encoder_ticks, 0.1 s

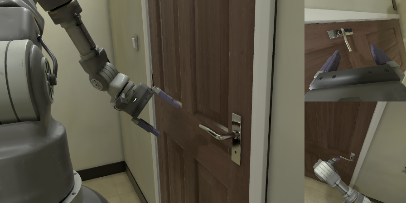R joints -39 48 -25 114 -59 41 48, 502 -27 1062, 25 -75 -61, -31 53 -79, 94. Torso joints 283. Camera -204 -343 1331, 86 44 -26, 43 -90 -7
1605,2597,1764,3345,1374,2510,2598,94,283

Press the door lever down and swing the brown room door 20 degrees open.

1589,2638,1731,3344,1323,2496,2638,94,283
